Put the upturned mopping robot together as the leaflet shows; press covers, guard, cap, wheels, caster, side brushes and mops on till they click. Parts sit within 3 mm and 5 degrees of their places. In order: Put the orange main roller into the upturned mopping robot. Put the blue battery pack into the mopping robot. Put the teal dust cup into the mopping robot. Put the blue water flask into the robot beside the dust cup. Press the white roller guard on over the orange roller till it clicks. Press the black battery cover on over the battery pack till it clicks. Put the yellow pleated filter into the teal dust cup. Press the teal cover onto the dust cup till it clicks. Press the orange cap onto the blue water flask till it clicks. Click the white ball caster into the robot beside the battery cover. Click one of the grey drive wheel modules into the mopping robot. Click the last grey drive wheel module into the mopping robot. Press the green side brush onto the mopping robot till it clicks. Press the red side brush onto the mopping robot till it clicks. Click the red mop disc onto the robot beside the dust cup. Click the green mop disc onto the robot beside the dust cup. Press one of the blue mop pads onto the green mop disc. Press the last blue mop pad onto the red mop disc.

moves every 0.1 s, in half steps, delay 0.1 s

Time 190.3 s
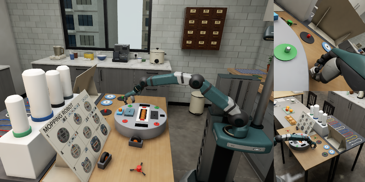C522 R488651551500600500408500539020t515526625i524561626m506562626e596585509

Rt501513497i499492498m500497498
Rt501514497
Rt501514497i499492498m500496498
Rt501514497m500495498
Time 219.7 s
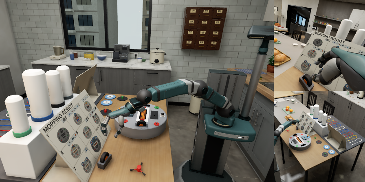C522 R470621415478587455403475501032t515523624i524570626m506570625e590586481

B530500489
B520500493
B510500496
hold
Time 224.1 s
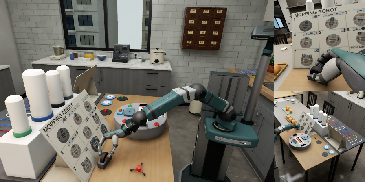C522 R464645410473568432407500537024t515526624i524565625m506566625e584587470

Rt500503500i500496500m500495500
Rt500503500i500495500m500495500
Rt500504500i500501500m500495500
Rt500504500i500502500m500495500
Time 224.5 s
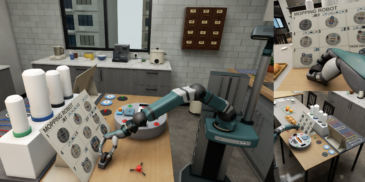C522 R464646410473568432407500537017t515529624i524561625m506561625e584588470

Rt500504499i499497499m500498499
Rt501514496i499491498m500494496
Rt502523491i498487496m499489494
Rt502524491m499488494
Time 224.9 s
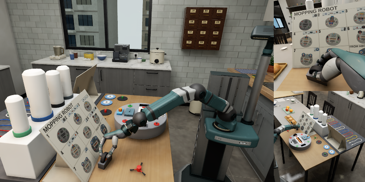C522 R464646410473568432407500537014t515531624i524560625m506560625e584588470

Rt502525491i498488496m499487495
Rt503524491m499487494
hold
R501494502
R500474504
R500448512
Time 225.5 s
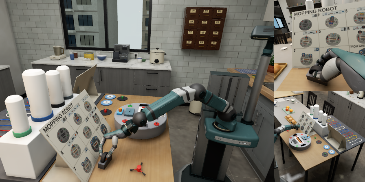C522 R464646410473568432407500537012t515532624i524559625m506559625e584587470

R499428536500504500500
R497422563500508500500
R498430588500512500500
R500444599500514500500
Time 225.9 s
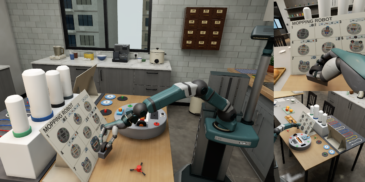C522 R463635415472568433408500539012t515532624i524559625m506559625e587581474

R502456607500514500500
R506464612500516500500
R509470614502516499500
R514474614502516499500
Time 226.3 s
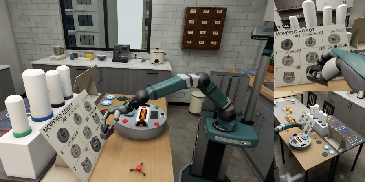C522 R464623439464568436413500549012t515532624i524559625m506559625e593573482

R517480614500516500500
R521482614500516500500
R524484615500516500500
R528486614502518499500
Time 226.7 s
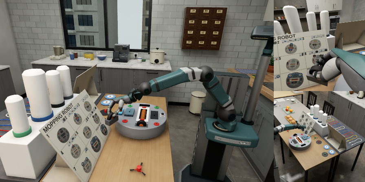C522 R467619463457568441419500559012t515532624i524559625m506559625e600566490

R533488614500518500500
R536490612500518500500
R541490611501518497500
R545492611501518497500
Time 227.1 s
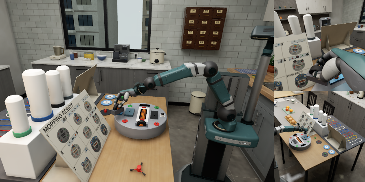C522 R473616486449568447428500569012t515532624i524559625m506559625e608560497

R548494609500518500500
R552496607500518500500
R557496604502518499500
R561498603502520499500i497487495m500488494
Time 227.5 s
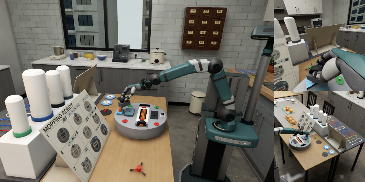C522 R483615508443568454437500578012t515532624i524559625m506559625e616556501

R565500598500520500500
R564502592500520500500
R552510573502516499500
R540518553501510497500
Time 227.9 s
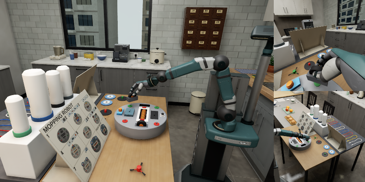C522 R495615528437568462449500586012t515532624i523559625m506559625e626553503

R521516530501506497500
hold
R502500503
hold
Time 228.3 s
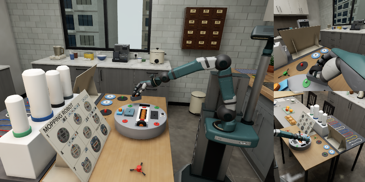C522 R501618535436569465453501588012t515532624i523559625m506559625e628552504

hold
hold
B503500499
B510500494
B521500486
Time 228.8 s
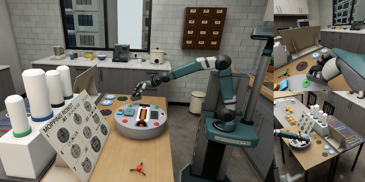C522 R501618535436569465453501588012t515532624i523559625m506559625e628552504

B533499479
R500500500 B543499472
B552498468
B559498463
